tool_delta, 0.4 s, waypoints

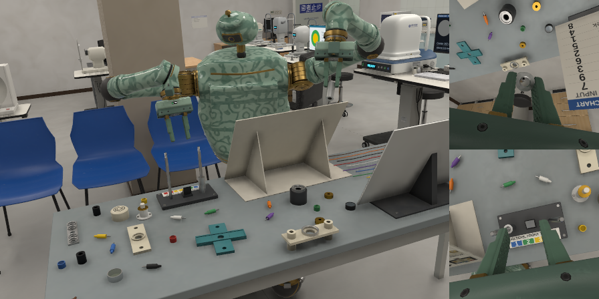R -169 384 1207, 15 91 -40, -94 1 -34, 40. L 305 239 1185, -16 91 -38, 95 4 -30, 21. Base. Camera 603, -2 34 94, 100 7 0

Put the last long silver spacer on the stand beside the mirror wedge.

R500500499500500501500 L500500500500500500479 B501485508
